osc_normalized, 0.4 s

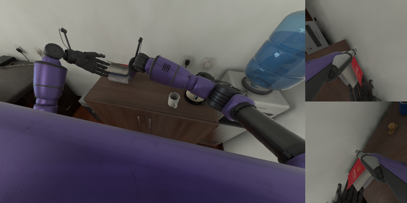R 797 451 218, 23 97 -7, 56 -19 -81, 54, tips 98 182 130, 47 255 166, 8 269 178, -32 253 171, -71 213 150. L 787 503 229, 38 -91 -16, -52 -36 77, 51, tips 97 -182 130, 47 -251 169, 8 -266 181, -31 -253 171, -69 -213 152. Camera 122 17 681, 59 13 -80, 22 -98 0

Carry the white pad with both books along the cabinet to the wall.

[0.142, 0.222, -0.107, -0.006, 0.003, 0.017, 0.36, 0.000, 0.000, 0.000, 0.000, 0.000, 0.000, 0.000, 0.000, 0.000, 0.000, 0.000, 0.000, 0.006, 0.014, -0.008, 0.139, 0.222, -0.110, 0.006, 0.001, 0.022, 0.43, 0.000, 0.000, 0.000, 0.000, 0.000, 0.000, 0.000, -0.015, -0.011, 0.000, 0.000, 0.000, -0.006, -0.006, -0.008]
